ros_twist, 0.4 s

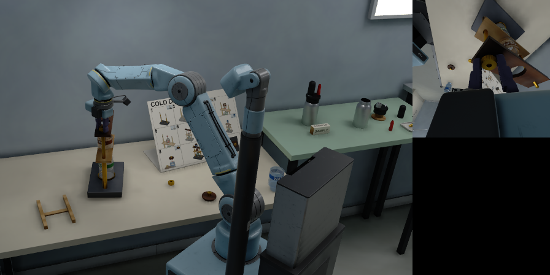R 625 78 295, 0 -1 -100, 100 3 0, 25. Base. Camera -627 1089 1159, 54 -69 -49, -76 -64 6

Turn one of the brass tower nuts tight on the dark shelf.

twist: {linear: {x: 0.010, y: 0.022, z: 0.000}, angular: {x: 0.00, y: -0.01, z: -1.97}}
gripper: {position: 0.000}
cmd_vel: {linear: {x: 0.000, y: 0.000}, angular: {z: 0.000}}
